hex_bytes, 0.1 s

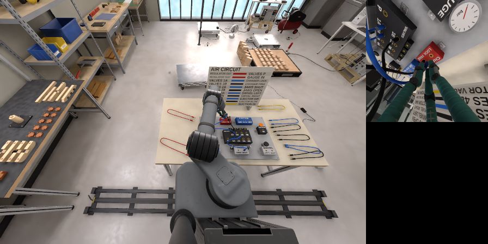R 358 870 623, 51 86 -4, -86 51 8, 15. Base. Head 0 57. Camera 969, 0 84 54, 100 0 0

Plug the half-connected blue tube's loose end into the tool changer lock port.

807816819800800800FF3800800800800800
